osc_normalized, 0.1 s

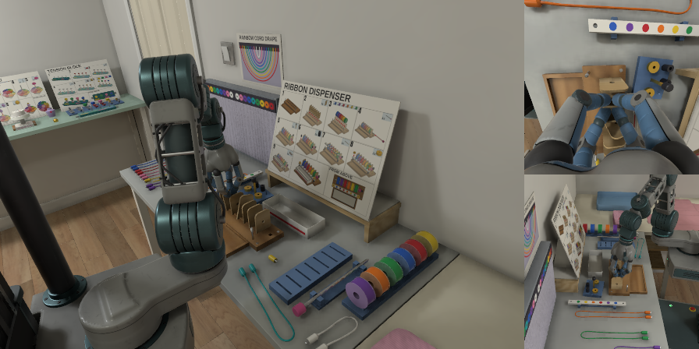R 396 349 86, 12 6 -99, 83 -55 7, 10, tips 0 -15 158, 15 0 159, 0 13 159, -15 0 158. Base. Camera 157 -544 605, 33 82 -46, 91 -41 -9

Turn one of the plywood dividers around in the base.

[0.000, 0.000, 0.000, 0.000, 0.000, 0.000, 1.00, 0.000, 0.018, -0.007, -0.028, 0.000, -0.013, 0.000, -0.028, -0.015, 0.030, 0.000, -0.012, 0.000, 0.000, 0.000]
